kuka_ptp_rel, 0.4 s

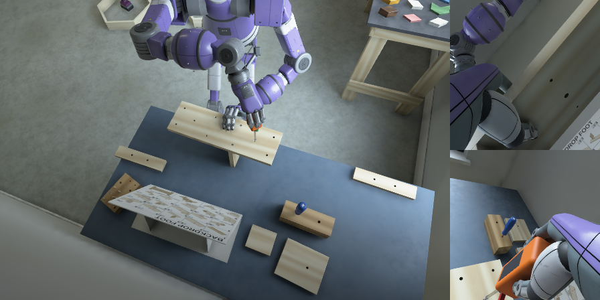R joints 132 4 -85 83 74 -71 55, 527 170 367, 2 6 -100, 86 50 5, 35, tips 13 26 124, 21 76 125, 4 77 125, -13 73 122. L joints 29 30 -47 101 -131 -52 127, 481 60 173, 99 -16 2, 6 26 -96, 12, tips 16 -32 125, 21 -61 126, 4 -57 125, -12 -53 120. Torso joints 425. Base. Camera 1024 199 1194, -40 -12 -91, -12 99 -8

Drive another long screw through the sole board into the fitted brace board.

R: PTP_REL {A1 -0.18, A2 0.00, A3 -0.10, A4 0.08, A5 -0.22, A6 0.11, A7 0.11}
R: GRIP(20.2)
R: SET_ring({ring_x -2.2, ring_y -2.7, ring_z 0.8})
L: PTP_REL {A1 0.00, A2 0.01, A3 0.00, A4 0.05, A5 0.01, A6 0.02, A7 -0.03}
L: GRIP(0.0)
